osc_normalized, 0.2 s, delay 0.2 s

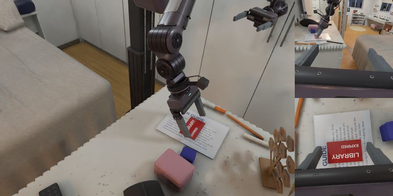R 567 -450 1074, 50 7 -86, 13 -99 0, 99. L 471 55 1220, -24 -97 -7, -97 24 2, 110. Camera 767 -887 1593, -51 54 -67, 73 68 0

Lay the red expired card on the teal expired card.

[-0.110, 0.049, 0.201, 0.000, 0.000, 0.000, -0.80, 0.000, 0.000, 0.000, 0.000, 0.000, 0.000, -1.00]
